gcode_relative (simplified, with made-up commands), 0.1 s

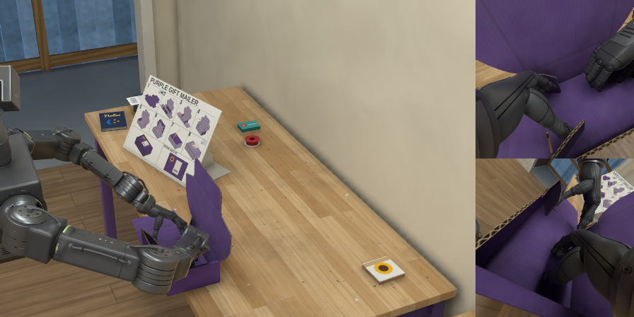R 503 -57 795, 6 0 -100, 12 99 0, 39, tips 13 14 104, 18 65 105, 3 66 105, -10 66 102, -23 68 92. L 497 71 825, 0 -42 -91, -100 1 0, 81, tips 13 9 103, 17 -84 106, 3 -90 104, -11 -92 101, -24 -90 84. Base. Camera -15 -1616 2118, 35 79 -50, 92 -40 0

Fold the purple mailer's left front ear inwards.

T1 G91 G1 X0.0 Y0.0 Z0.0 A0.0 B0.0 C0.0 S51.2
T2 G91 G1 X1.2 Y-0.4 Z-0.3
T2 M100 (thumb) 0.3 1.5 -0.4
T2 M100 (index) -0.2 -1.4 -0.5
